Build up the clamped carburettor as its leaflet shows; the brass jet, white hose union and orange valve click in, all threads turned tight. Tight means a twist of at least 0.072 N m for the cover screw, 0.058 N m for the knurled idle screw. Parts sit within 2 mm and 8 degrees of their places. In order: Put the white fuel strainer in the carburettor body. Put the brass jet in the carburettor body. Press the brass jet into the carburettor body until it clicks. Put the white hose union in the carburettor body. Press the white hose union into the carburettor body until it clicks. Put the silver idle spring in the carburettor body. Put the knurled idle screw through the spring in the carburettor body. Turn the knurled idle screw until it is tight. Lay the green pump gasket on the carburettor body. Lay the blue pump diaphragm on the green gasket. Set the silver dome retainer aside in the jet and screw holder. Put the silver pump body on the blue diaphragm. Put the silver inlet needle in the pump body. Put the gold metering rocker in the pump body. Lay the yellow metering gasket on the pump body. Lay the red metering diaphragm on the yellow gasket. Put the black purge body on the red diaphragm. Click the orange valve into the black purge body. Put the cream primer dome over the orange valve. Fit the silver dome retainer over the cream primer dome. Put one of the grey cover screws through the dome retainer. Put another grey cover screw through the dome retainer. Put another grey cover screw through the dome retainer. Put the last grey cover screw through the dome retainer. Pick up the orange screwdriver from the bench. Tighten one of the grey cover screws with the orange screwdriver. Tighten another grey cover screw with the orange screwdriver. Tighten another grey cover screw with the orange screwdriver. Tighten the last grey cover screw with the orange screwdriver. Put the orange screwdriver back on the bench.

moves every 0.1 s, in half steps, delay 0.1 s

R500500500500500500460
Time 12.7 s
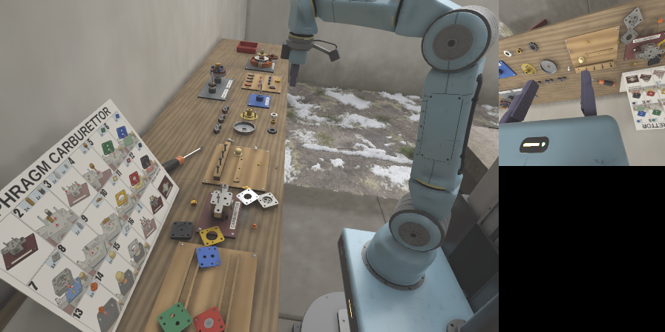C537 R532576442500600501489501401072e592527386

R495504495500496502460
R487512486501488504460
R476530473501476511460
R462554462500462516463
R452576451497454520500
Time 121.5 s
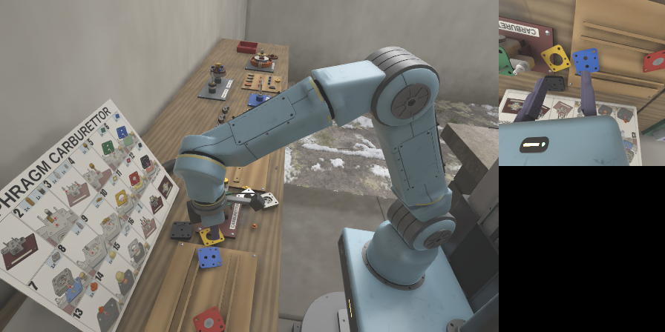C537 R489627350512599506534502406054e556541357

R508508502509444496500
R508508500509444498500
R508508502509444498500
R508508502510442500500
R508510502510442500500
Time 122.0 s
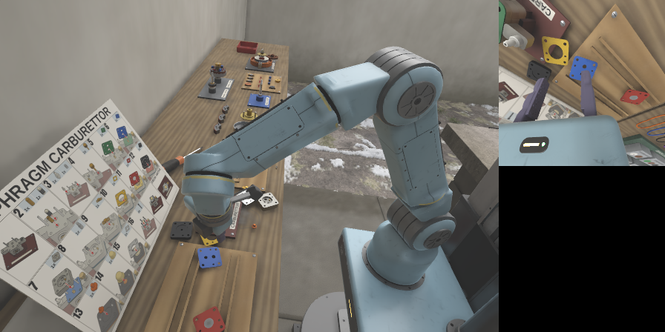C537 R491630350508598520577507437054e557540357

R506510501510444502500
R504510501510444502500
R506510501509442504500
R506510500507442504500
R504510499507446504500
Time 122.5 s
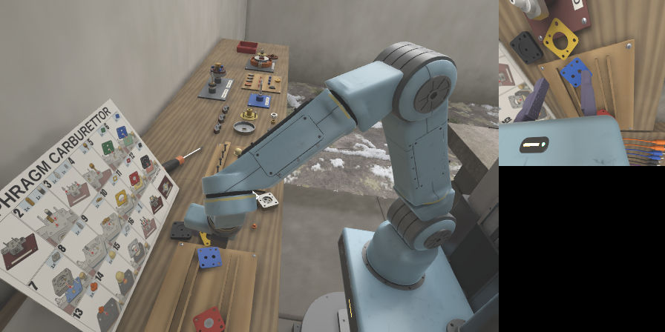C537 R493633351492595529599512488054e562538357

R502512500505452505500
R502512500505460505500
R499516504503476503500
R497520505502490500500
R497514505500498500500
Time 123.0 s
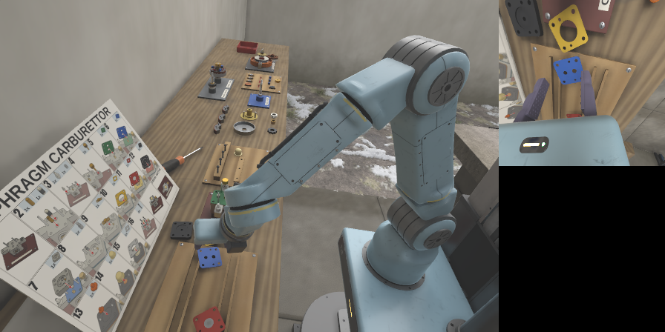C537 R494636351477593528595515528054e565536358

hold
hold
R496514499498500501500
R492526500
R491528502
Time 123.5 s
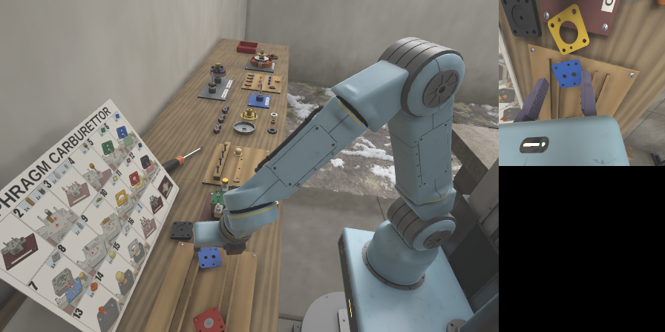C537 R493639351476593527594516529054e563537358

R493522504
R497514505
R497510503
hold
hold
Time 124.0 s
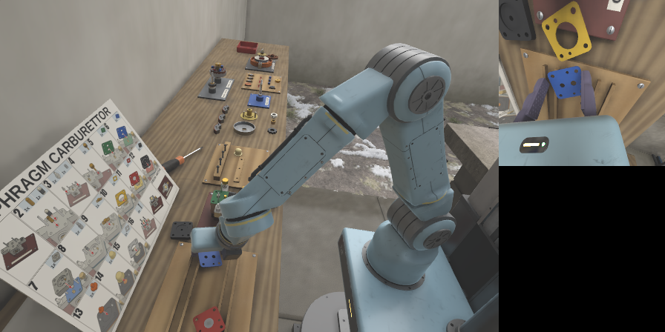C537 R492644352476593527594516529054e559539357

R498502500500500500493
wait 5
R500500500
hold
hold
hold
R500500500500500500507
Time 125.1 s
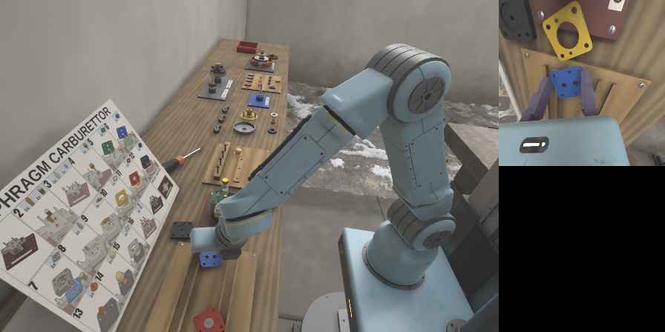C537 R491644352476593527594516529047e560539357

hold
hold
hold
R500496498
R505486495
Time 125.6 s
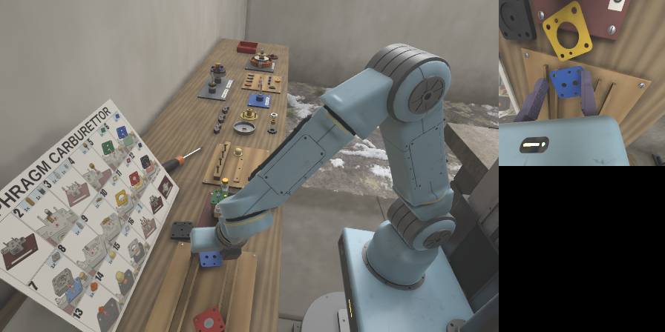C537 R491644352476593527594516529054e560539357

R508478494
R508474492
R506478493
hold
R502498500
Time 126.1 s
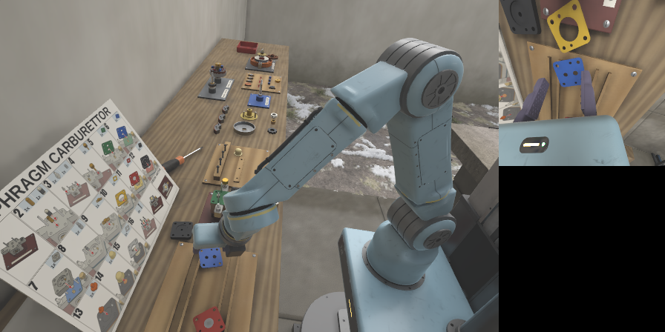C537 R493638350476593527594516529054e563537358

hold
hold
R500492502492498498504
R501484502486498497500
R503482505481498493500
R503488503477498492500
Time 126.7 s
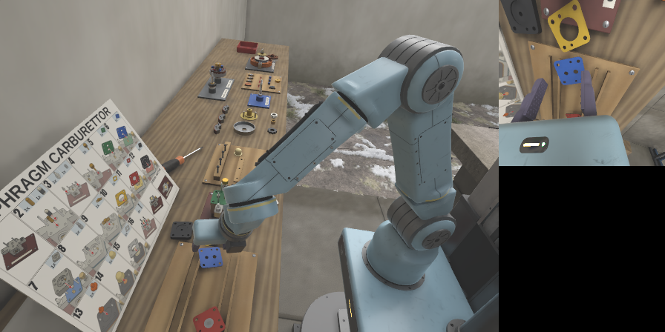C537 R493637351477594523594516529056e565536361

R503494505475498492500
R503498505477498492500
R499512504485498494500
R495522503492500498500
R496518499
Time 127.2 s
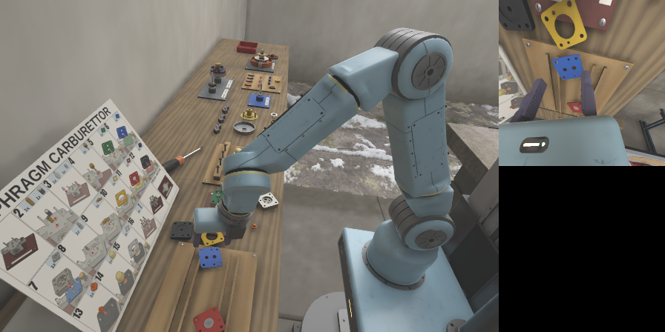C537 R494636352483599503595515528058e564535369

hold
hold
hold
R498512500
R496524499
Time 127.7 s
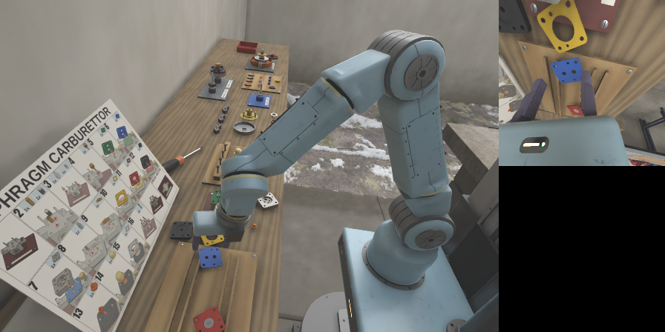C537 R493638352483599502595516527058e563536370

R496528501
R498526501
R496518499
R494510499
hold
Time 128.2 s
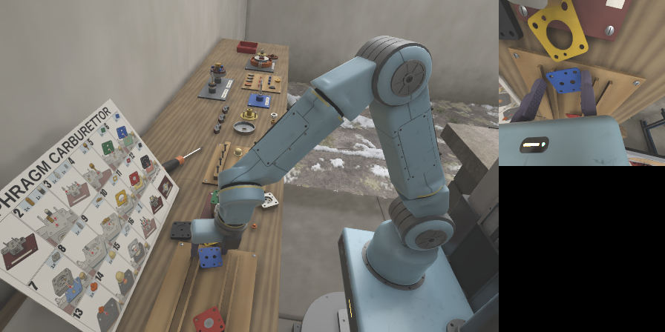C537 R492644352483599502595515527058e559538369

R500502500
R500502500500500500489
hold
hold
hold
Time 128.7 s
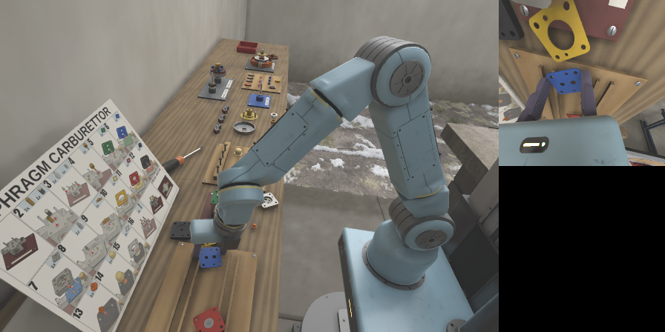C537 R492644352483599502595516527050e558539369

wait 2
R502488499
R504470499
R506448500
R504438499
R502442500
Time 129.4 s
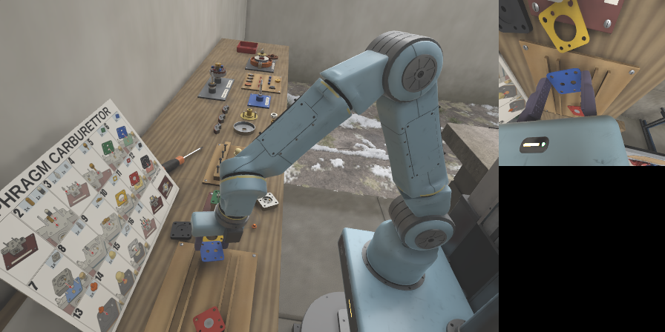C537 R493636352483599502595516527050e562536370

R500452502500504500500
R499460506499514498500
R498466508499526498500
R495474513500540498500
R494476515500552498500
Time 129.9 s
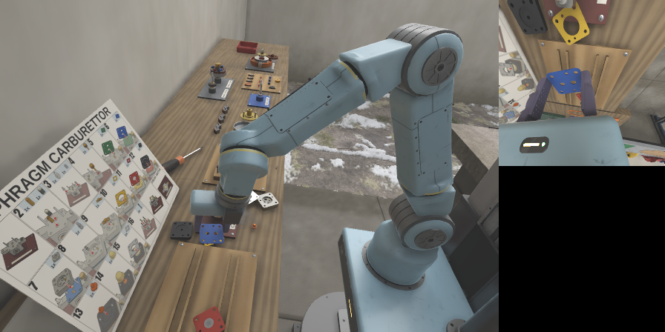C537 R493625353485599503598515513050e569533370

R496482517499558498500
R495486519499560498500
R495492519499560498500
R496494517499562498500
R496494517499560498500
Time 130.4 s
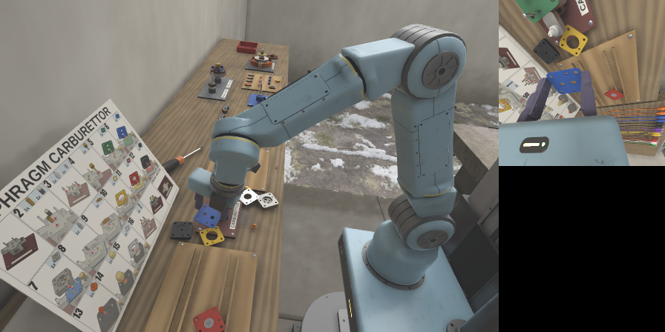C537 R491621358490599509590513459050e569533368

R494496517497558497500
R495498519497560497500
R496500517498560500500
R496498516498560500500
R494498517498560500500
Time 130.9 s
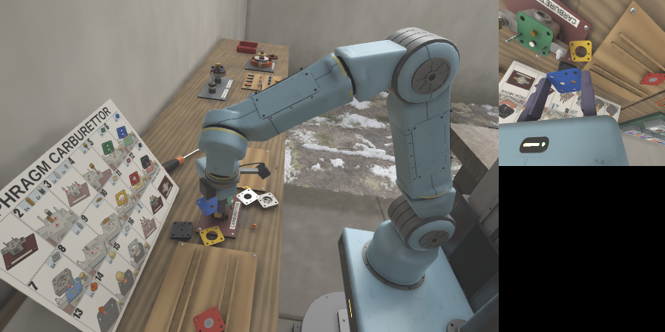C537 R490620363497599510559510420050e566535366

R494498517496560499500
R494500515496558499500
R494500517498558500500
R496500517498560500500
R496498517498560501500
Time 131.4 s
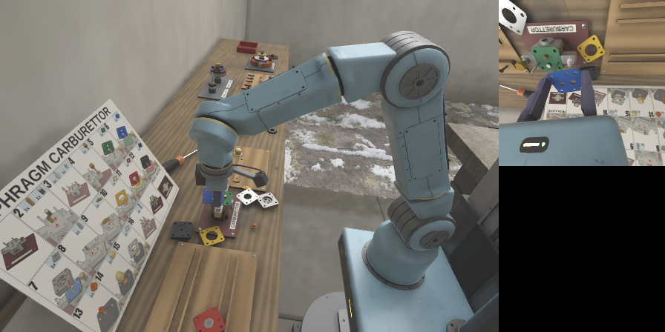C537 R488620368503600508501508400050e563536365

R494498517498560501500
R494498515498560501500
R494498517498560501500
R494498517498560501500
R492500517498560501500
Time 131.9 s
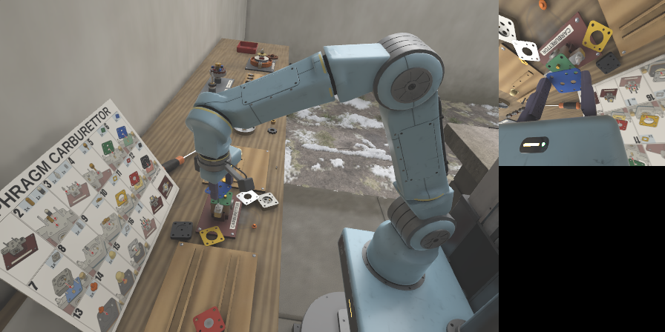C537 R487619372504600503447505415050e561537365

R494500517500560502500
R494498517500560502500
R494498517500560502500
R492500517499560504500
R492502517499560504500
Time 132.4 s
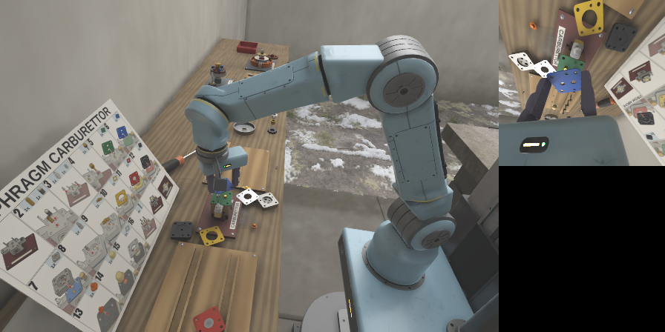C537 R485619377503600500410503457050e559538364

R494502517501560502500
R494502517501556502500
R494502515500546502500
R497510512500532502500
R499514506500518500500
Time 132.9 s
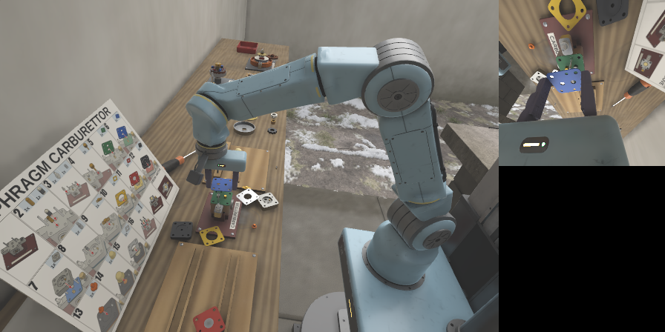C537 R483619381500600500400500505050e558539362

R500510500500508500500
R500504500
hold
hold
R500502502504500499500
R499502504511500499500
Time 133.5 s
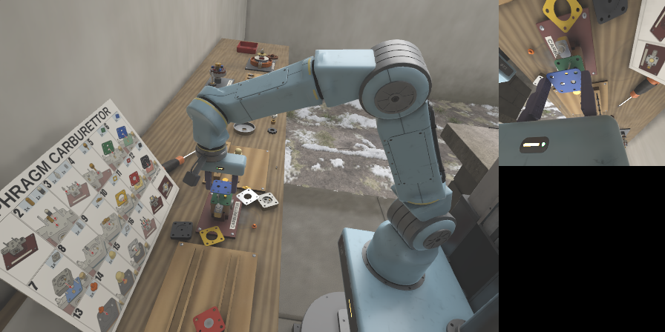C537 R483621381500600500401500511050e557540362

R499504504511498499500
R500504502
R500506502502500500500
R500506500
R500506498
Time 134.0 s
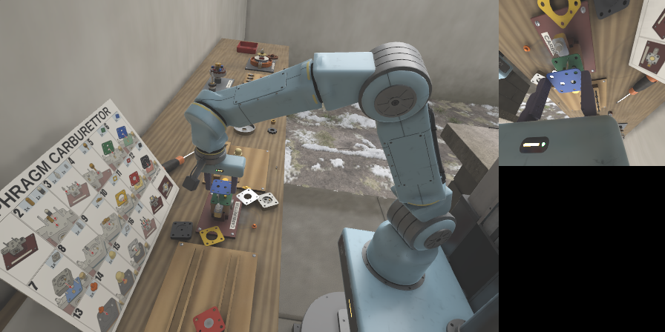C537 R483622382500600506401500510050e557540360

R500508500
R500512500
R500514500
R500512500
R500510500
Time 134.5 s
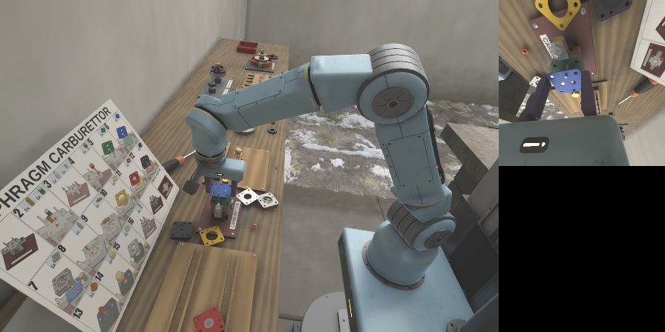C537 R483625382500600506401500510050e556541360

R500510500
R500512500
R500512500
R500508500
R500506500
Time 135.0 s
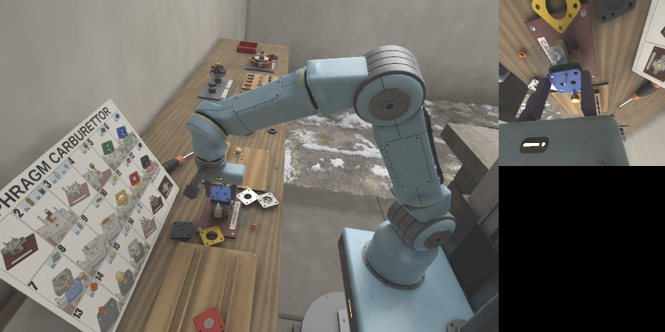C537 R483628382500600506401500510050e555542360

R500506500
R500508500
R500510500
R500510500
R500498500
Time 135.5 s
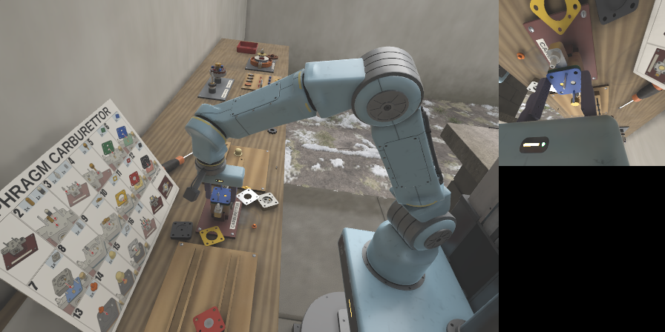C537 R483630382501600506401500510050e554542360

hold
hold
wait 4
R500502500
hold
R500504500
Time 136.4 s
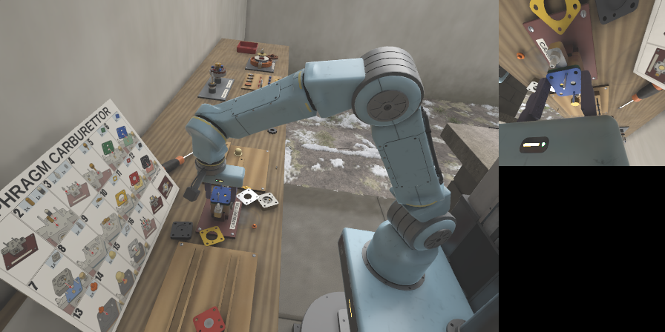C537 R483629382500600506401500510050e554542360

R500504500
R500504500
hold
R500504500
hold
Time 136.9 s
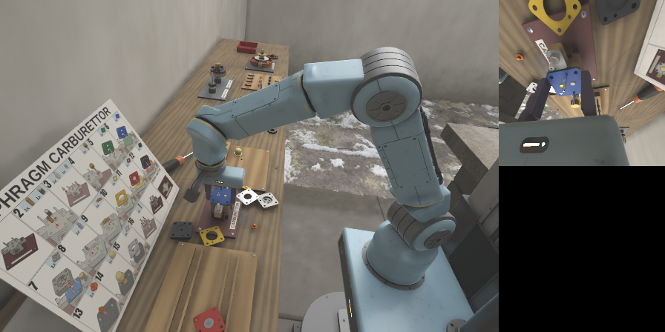C537 R483630382500600506401500510050e554542360

R500504500
hold
hold
hold
R498502500
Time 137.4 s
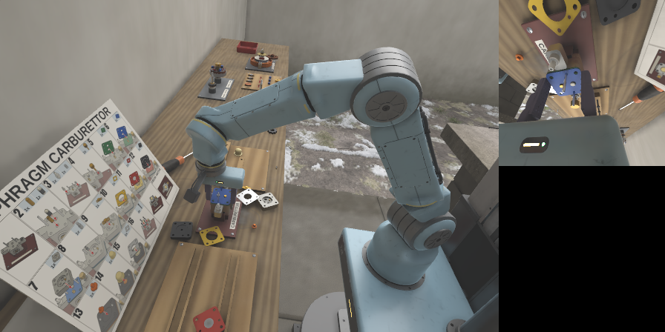C537 R483631382500600506401500510050e554542360

R500502500
R502504500
hold
hold
R500504502
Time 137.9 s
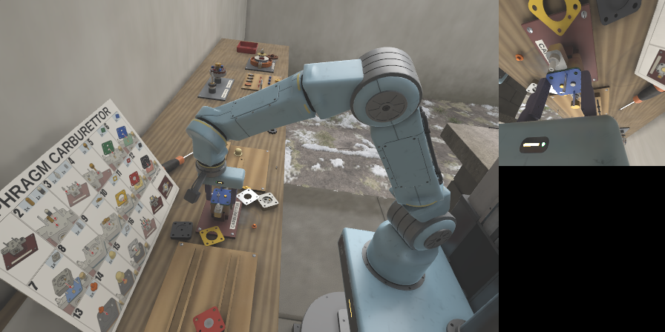C537 R484631382500600506401500510050e554542360

hold
hold
R500502500500500500500
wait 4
R500504502
hold
R502502500
hold
R502504499
R500502498
hold
R499504498
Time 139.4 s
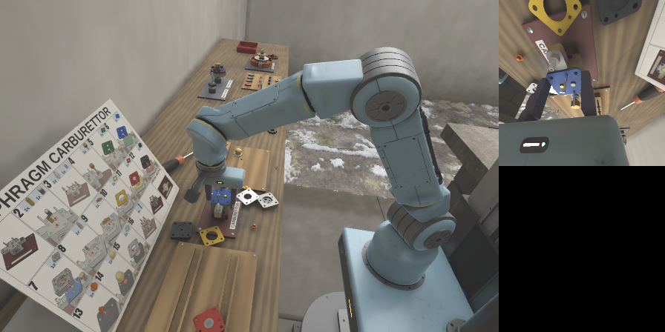C537 R484631382501600506401500510050e554542360

hold
R496504499
R498502501
R497502503
R497502503500502500500
R499504504
R499504504500500500500
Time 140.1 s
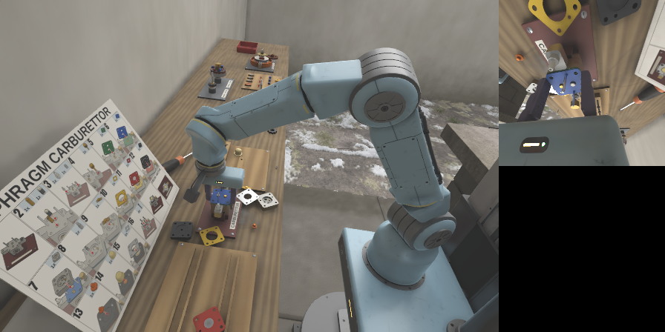C537 R483631382501600505401501511050e553543360

R500502506
R501502502
R500502500
R500502500502502500500
R500504500500504500500
hold
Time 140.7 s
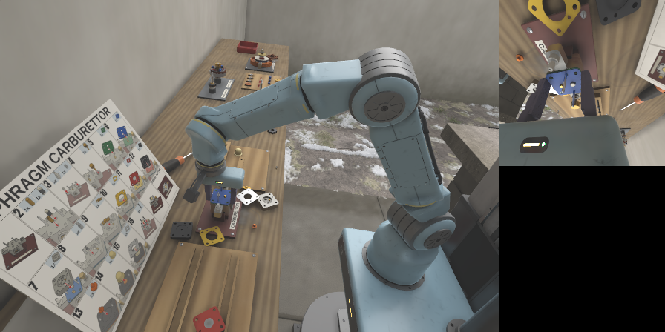C537 R483631382501600506401500512050e553543360

R502506500
R504504501
R506504501
R506502500
R507502498
R505504497500500498500
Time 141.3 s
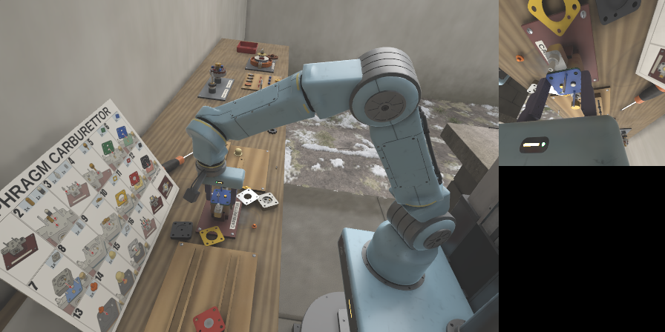C537 R484631382501600505401500512050e554542360

R502504499500498498500
R499504498500496498500
R496502499500496500500
R496502501500496500500
hold
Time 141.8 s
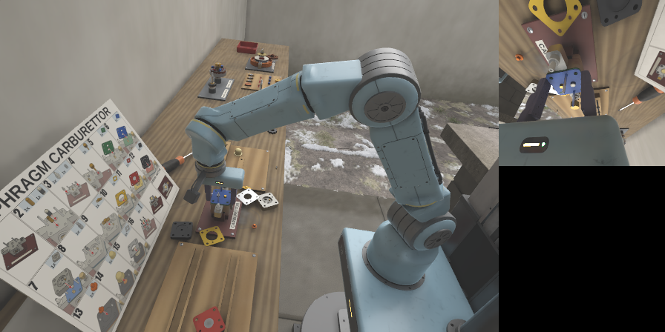C537 R483631382501600506400500509050e553543360

R498504501
R498502501500502500500
R498504501500504500500
R500504500500504502500
R500502500500504502500
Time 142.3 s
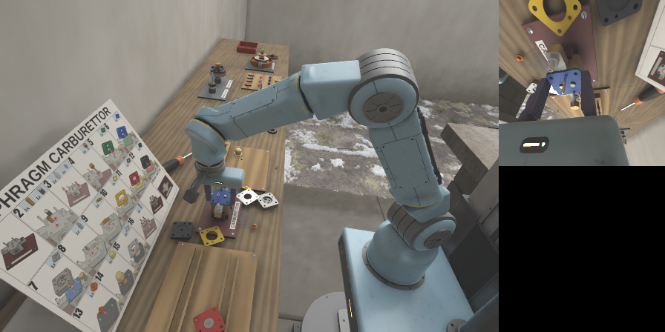C537 R483631382502600505401501511050e553543360

hold
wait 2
R500504498
hold
R500506500500498500500
R498504500
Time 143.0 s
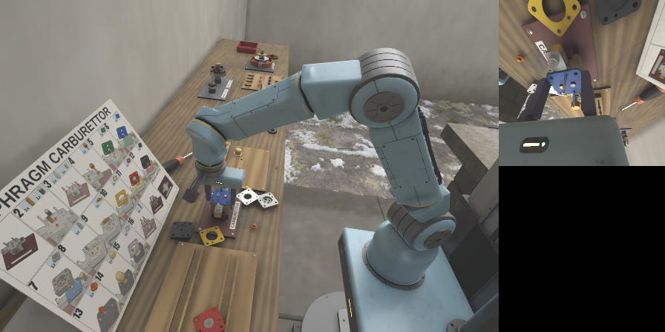C537 R483631382501600505401501512050e553543360

R500504498
hold
R499502496
R497502495
R497504495
R496504493
R494502492
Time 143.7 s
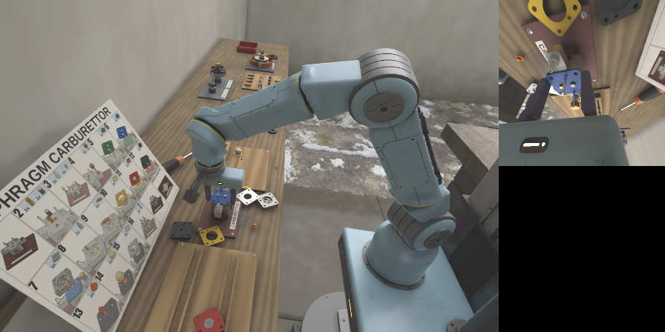C537 R483631382502600506401501511050e553543360

R495502495
R498502500500498502500
hold
R498504500500496502500
R500506500
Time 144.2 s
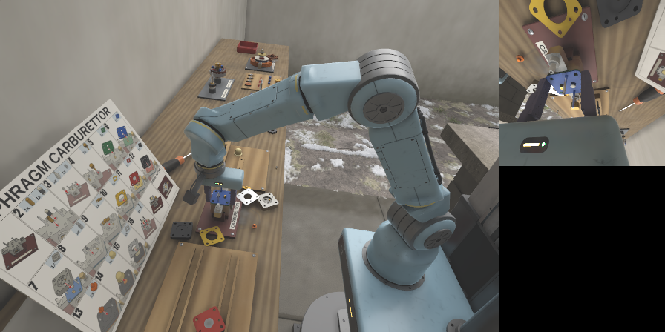C537 R483631382502600506400501510050e553543360

hold
R500504502500500502500
R500504502500502500500
hold
R500500500500500500500
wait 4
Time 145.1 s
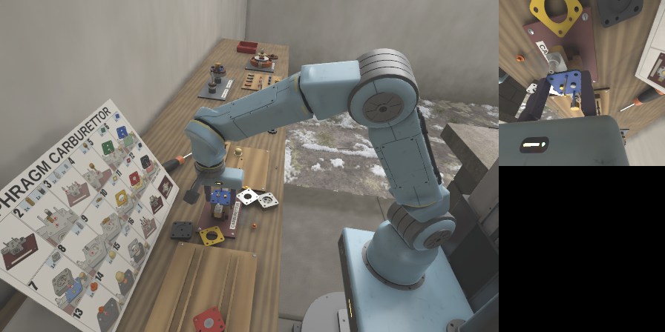C537 R483631382502600505400501510050e553543360

R500500500500500500510
R500500500500500500506
hold
hold
hold
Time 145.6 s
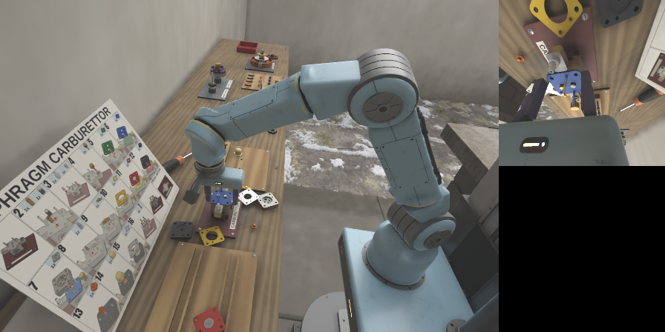C537 R483631382502600505400502510056e553543360

R498500500
R498498500
hold
hold
hold
R498484500
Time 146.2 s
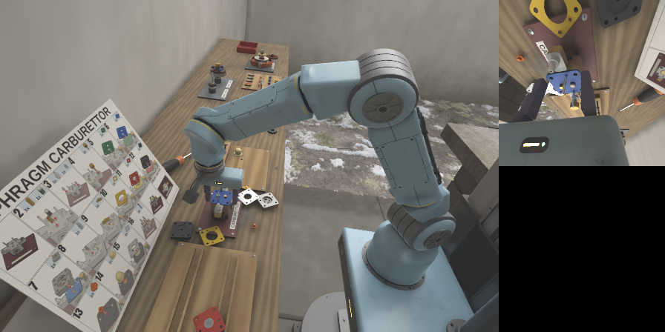C537 R483631382502600505400502510056e553543360

R498464500
R502452500
R503448503500504500500
R513460514500514500500
R522476528502526499500
